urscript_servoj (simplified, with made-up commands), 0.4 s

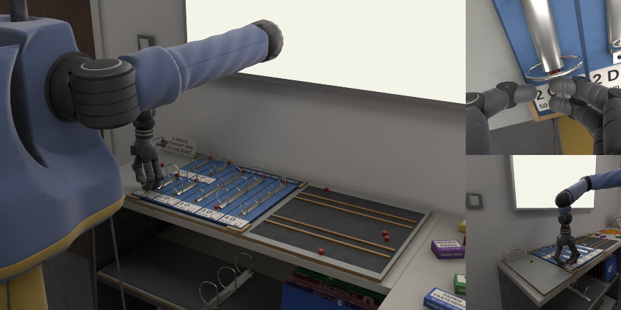R joints 95 9 -111 117 -69 -2 -53, 521 98 815, -5 0 -100, -35 -94 2, 14, tips 0 -19 159, 15 15 154, -15 18 160. Torso joints 685. Base. Camera -735 -1113 1599, 77 52 -36, 56 -83 -1
servoj([1.6553, 0.1548, -1.9410, 2.0485, -1.2046, -0.0427, -0.9220])
rq_move(232)
set_thumb([0.000, -0.019, 0.159])
set_index([0.015, 0.015, 0.154])
set_middle([-0.015, 0.018, 0.160])
set_torso([0.685])
set_base([0.000, 0.000, 0.0000])

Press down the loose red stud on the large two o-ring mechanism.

servoj([1.6638, 0.1750, -1.9232, 2.0562, -1.1974, -0.0199, -0.9382])
rq_move(208)
set_thumb([0.000, -0.023, 0.159])
set_index([0.015, 0.032, 0.170])
set_middle([-0.015, 0.021, 0.160])
set_torso([0.684])
set_base([0.000, 0.000, 0.0002])
